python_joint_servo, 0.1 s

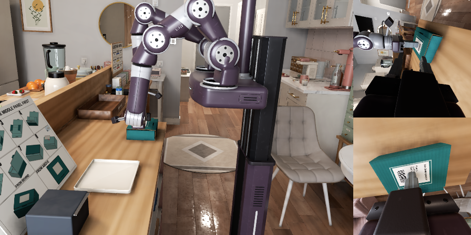R joints -2 60 -3 126 7 -3 -5, 370 -180 67, 0 -1 -100, -1 -100 1, 0. L joints 4 32 81 59 -96 -75 -82, 349 -5 141, 1 -96 -28, 0 28 -96, 45. Torso joints 905. Base. Camera 215 1204 498, -1 -96 -28, -100 0 4
right.servo_j([-0.031, 1.054, -0.052, 2.197, 0.117, -0.057, -0.080])
right.gripper.move(0.000)
left.servo_j([0.069, 0.564, 1.419, 1.026, -1.667, -1.301, -1.438])
left.gripper.move(0.045)
torso.move(0.905)
base.move(0.000, 0.000, 0.000)

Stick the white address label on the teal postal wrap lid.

right.servo_j([-0.030, 1.056, -0.050, 2.190, 0.108, -0.052, -0.072])
left.servo_j([0.070, 0.568, 1.411, 1.023, -1.677, -1.306, -1.429])
